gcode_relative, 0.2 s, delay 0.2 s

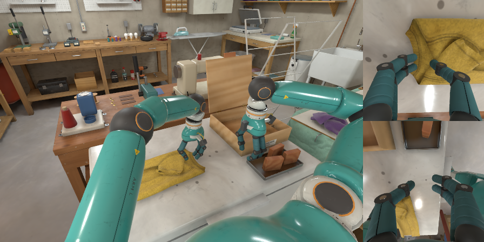R 367 -287 976, 0 0 -100, -100 1 0, 35, tips 0 -27 145, 12 25 146, -12 25 147. L 515 -144 887, 0 4 -100, -1 100 4, 25, tips 0 22 145, 12 -21 146, -12 -21 146. Base. Camera -8 133 1424, 77 -35 -53, -41 -91 0

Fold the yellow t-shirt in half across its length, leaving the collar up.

T2 G91 G1 X-1.2 Y3.8 Z-6.1 A1.7 B0.3 C0.0 S25.5
